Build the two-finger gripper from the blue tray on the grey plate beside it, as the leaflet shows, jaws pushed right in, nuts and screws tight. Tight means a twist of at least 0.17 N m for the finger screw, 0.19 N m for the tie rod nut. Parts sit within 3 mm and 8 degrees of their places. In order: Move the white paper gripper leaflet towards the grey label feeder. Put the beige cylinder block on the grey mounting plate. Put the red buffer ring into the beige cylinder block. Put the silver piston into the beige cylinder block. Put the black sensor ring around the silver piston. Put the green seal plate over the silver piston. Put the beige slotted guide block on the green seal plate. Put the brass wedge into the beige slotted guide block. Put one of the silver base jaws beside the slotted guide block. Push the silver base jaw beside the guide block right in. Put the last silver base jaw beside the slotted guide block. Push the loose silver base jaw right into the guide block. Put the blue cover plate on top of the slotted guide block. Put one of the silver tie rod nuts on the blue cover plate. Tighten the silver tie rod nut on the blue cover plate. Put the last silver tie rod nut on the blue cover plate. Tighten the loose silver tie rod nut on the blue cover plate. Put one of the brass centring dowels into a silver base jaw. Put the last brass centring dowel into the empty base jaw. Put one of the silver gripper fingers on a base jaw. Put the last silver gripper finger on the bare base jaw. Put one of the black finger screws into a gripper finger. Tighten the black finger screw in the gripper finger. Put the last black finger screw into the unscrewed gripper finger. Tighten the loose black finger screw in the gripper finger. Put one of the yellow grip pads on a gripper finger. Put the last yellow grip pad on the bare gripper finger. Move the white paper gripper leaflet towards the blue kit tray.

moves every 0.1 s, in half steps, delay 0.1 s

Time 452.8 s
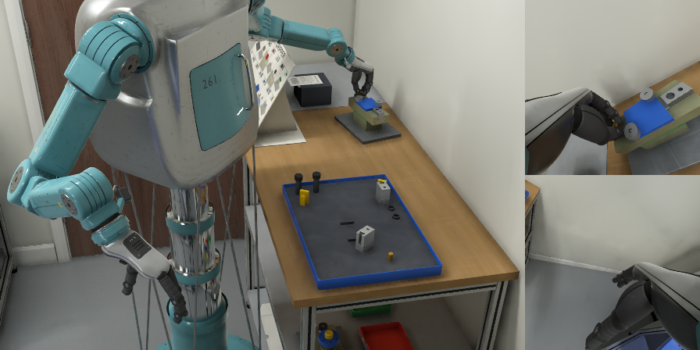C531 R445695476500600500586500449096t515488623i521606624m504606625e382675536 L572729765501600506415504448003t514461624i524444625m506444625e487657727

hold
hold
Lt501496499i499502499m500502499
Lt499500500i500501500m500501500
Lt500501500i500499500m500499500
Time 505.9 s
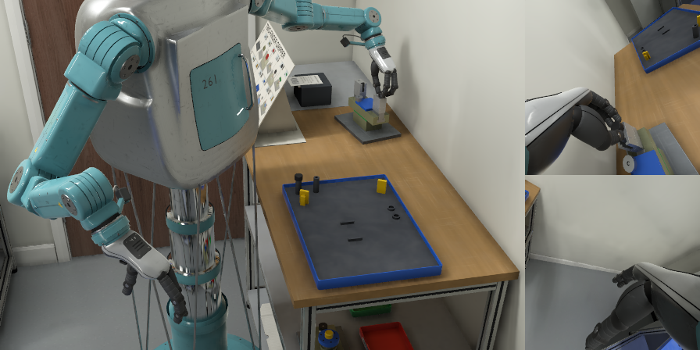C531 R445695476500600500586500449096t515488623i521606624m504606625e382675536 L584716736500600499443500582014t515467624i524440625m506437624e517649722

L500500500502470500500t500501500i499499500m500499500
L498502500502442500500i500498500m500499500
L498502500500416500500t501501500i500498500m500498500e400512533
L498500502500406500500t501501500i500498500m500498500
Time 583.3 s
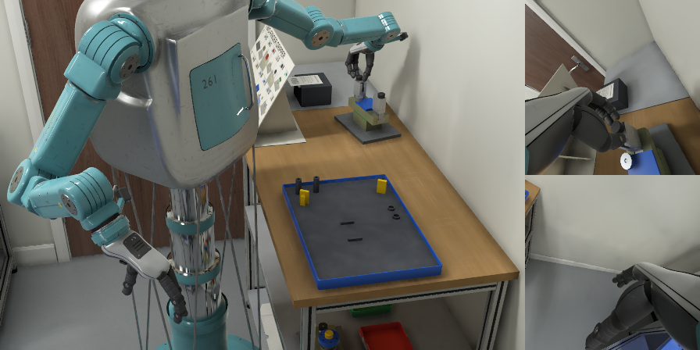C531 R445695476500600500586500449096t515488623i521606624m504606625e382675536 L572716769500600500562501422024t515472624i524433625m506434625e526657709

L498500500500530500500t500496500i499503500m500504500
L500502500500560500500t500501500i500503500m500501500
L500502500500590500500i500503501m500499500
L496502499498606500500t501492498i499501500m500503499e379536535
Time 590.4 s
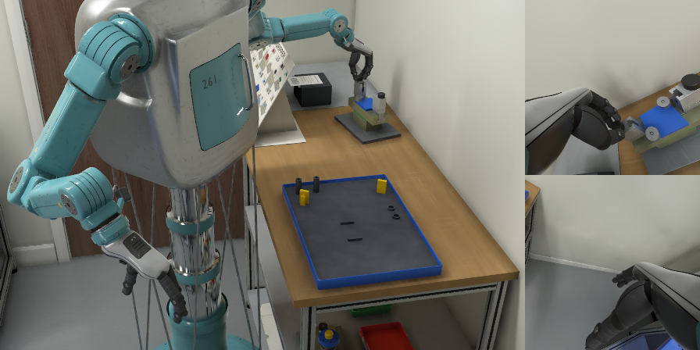C531 R445695476500600500586500449096t515488623i521606624m504606625e382675536 L571716769499600501407499463014t516467624i524437625m506438625e488659726

L502500502498578500500t499485495
L502500502498576500500t499482494i498509497m500510496
L502500502498560498500t500480493i499510497
L500500500500530498500t500478492i499511497m500511495
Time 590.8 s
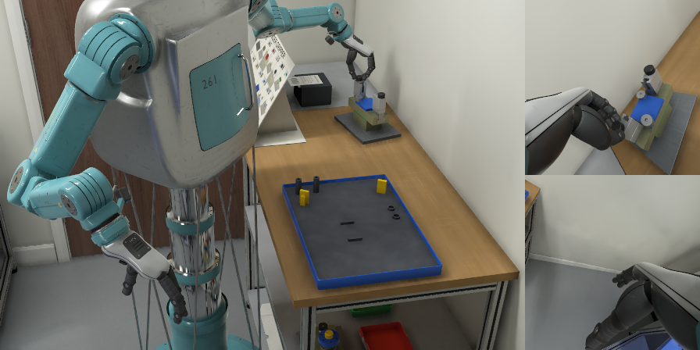C531 R445695476500600500586500449096t515488623i521606624m504606625e382675536 L571716769499600500401499512015t516468624i523438625m506439625e498654728

L500498500
Lt499481493i498509497m500510496
Lt499487496i498506498m500507497
Lt499488496
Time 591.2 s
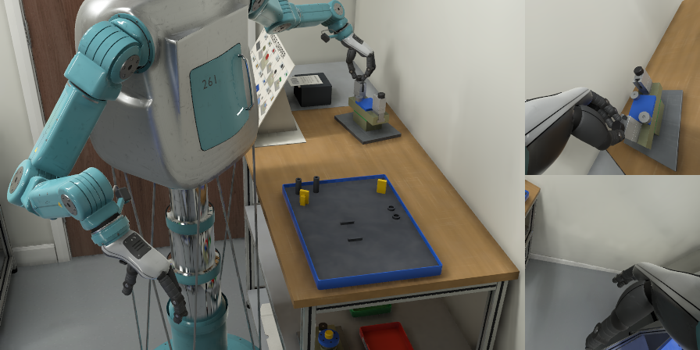C531 R445695476500600500586500449096t515488623i521606624m504606625e382675536 L571716769500600500403500525014t515467624i524438625m506439625e503651728

hold
Lt499488496i499506498
L500498500t499487496
Lt499486496
Li499507498
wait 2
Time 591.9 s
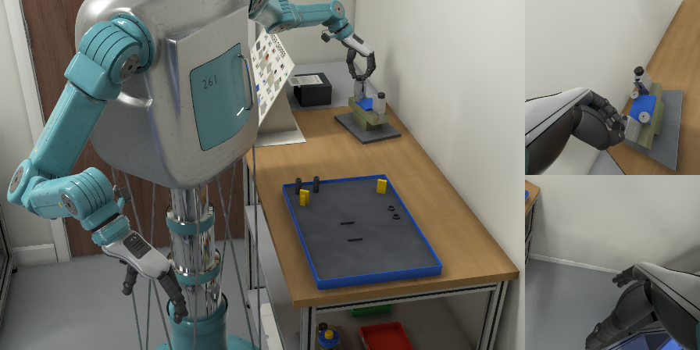C531 R445695476500600500586500449096t515488623i521606624m504606625e382675536 L571716769500600500403500525015t515468624i524438625m506438625e503651728

L500498500500486500500t499493498i499503499m500504499
L500498500500470500500t501500500i499500500m500501500
L498500500500444502500t500501500i500499500m500499500
L498500498500422500500t501501500i500498500m500499500e433544487
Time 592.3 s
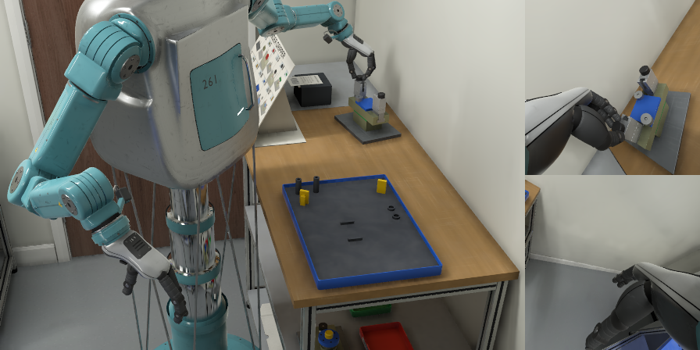C531 R445695476500600500586500449096t515488623i521606624m504606625e382675536 L571716769499600500400499503018t515470624i524437625m506437626e495654728

L498500498500412498500t500501500i500498500m500498500e446552473
L500498500500408498500t500502500i500497500m500498499
L502500500500408498500t500503500m500497499e496544467
L502500500500400500500
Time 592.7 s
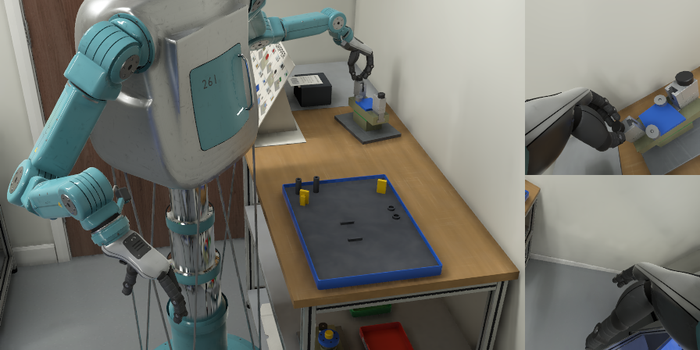C531 R445695476500600500586500449096t515488623i521606624m504606625e382675536 L571716769500600500418500442023t514472624i524434625m506434625e487664722

L502502500500388500500
L502500500500382500500
L502500498502380500500
L502500500502380502500
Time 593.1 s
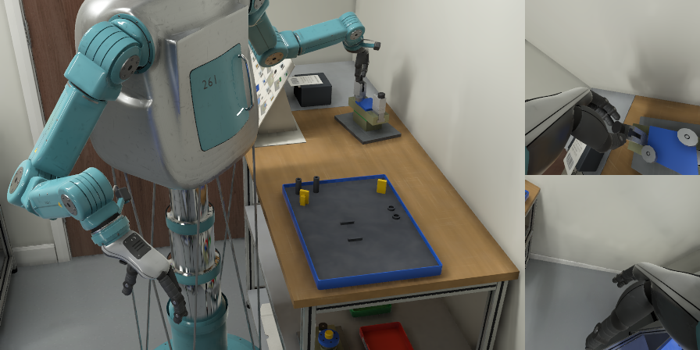C531 R445695476500600500586500449096t515488623i521606624m504606625e382675536 L571716769501600499477499403025t515473624i524433625m506433625e496670714

L500500500500382502500
L498498500500418502500i500499500
hold
hold
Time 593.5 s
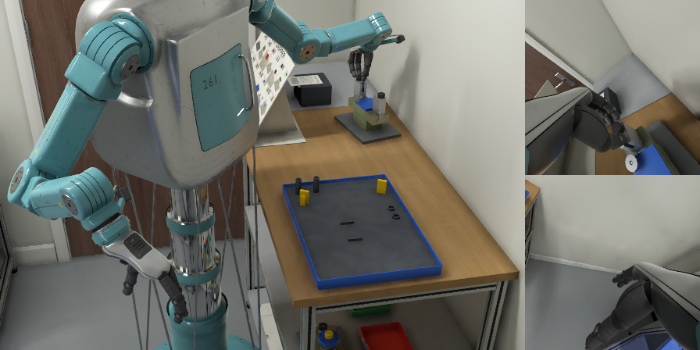C531 R445695476500600500586500449096t515488623i521606624m504606625e382675536 L572716769501600500544500410026t515473624i524433625m506433625e519665708

L498500500500500502500
hold
hold
hold
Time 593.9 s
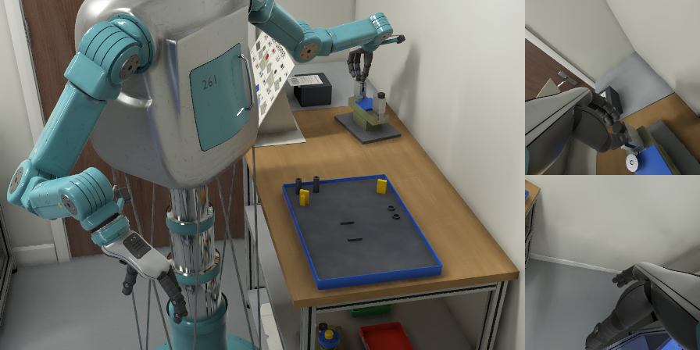C531 R445695476500600500586500449096t515488623i521606624m504606625e382675536 L572716769500600500544500410026t515473624i524432625m506433625e520664708

hold
L500502500
hold
hold
hold
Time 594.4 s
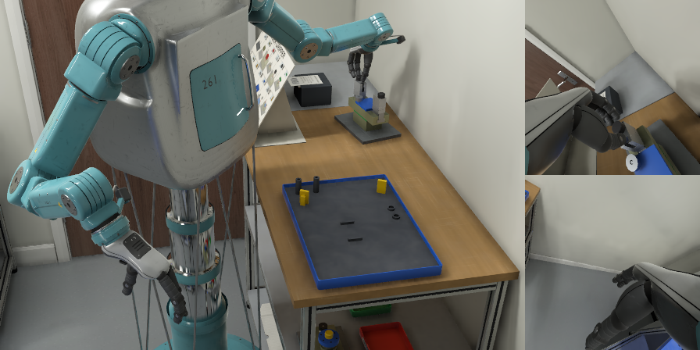C531 R445695476500600500586500449096t515488623i521606624m504606625e382675536 L571716769500600500544500410026t515473624i524432625m506433625e520664708

L500500500500502500500t501496500i500504500m500504500
L500500500500506500500t501495500m500505500
L500500500500516500500i500505500
L500500500500532500500i499501500m500501500
L500502500500566500500t501484495i499507498m500506497e425530518
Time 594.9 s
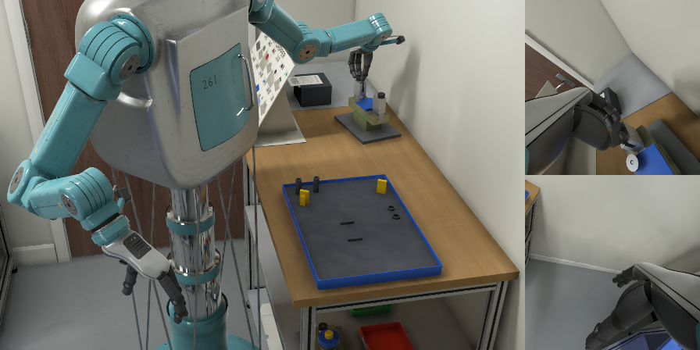C531 R445695476500600500586500449096t515488623i521606624m504606625e382675536 L572716769500600500536500407018t515470624i524437625m506437625e516667708

L498502500500598500500t503471488i498513495m500513494
L498500500500616500500t503468485i498516494m500515493
L498500502498618500500
L500500502498616498500i497517494m499516493
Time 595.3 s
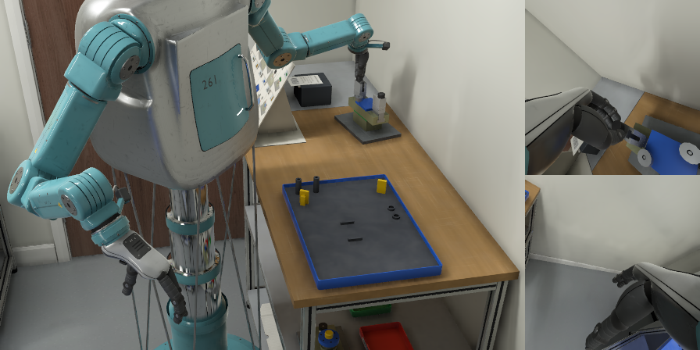C531 R445695476500600500586500449096t515488623i521606624m504606625e382676536 L571716769499600500477500403014t516467623i524437625m507438625e500671713

L500500500498614498500t502472488i497515495m498515494
L500500500500604498500t502475489i497514495m499514494
L500500502500594500500t502478491i497513496m499513495
L500500502498588500500t501481493i497510497m500510496
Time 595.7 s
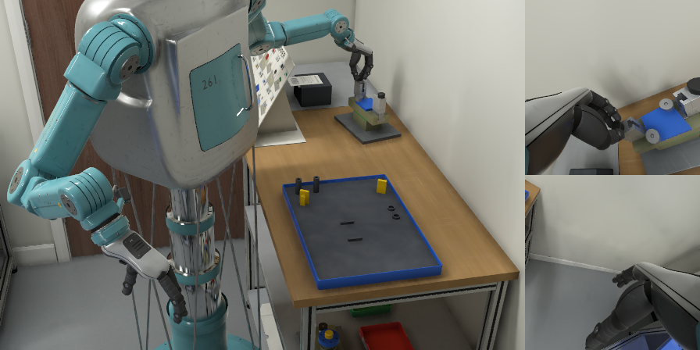C531 R445695476500600500586500449096t515488623i521606624m504606625e382676536 L571716769500600501409500458014t516467624i525438625m506438625e488661724

L502500502498580500500t501483494i498509497m500509496
L502500502500572500500t500485495i498509497m500508497
L502500502500568500500i499508497m500507497
L500500500500548500500i498508497
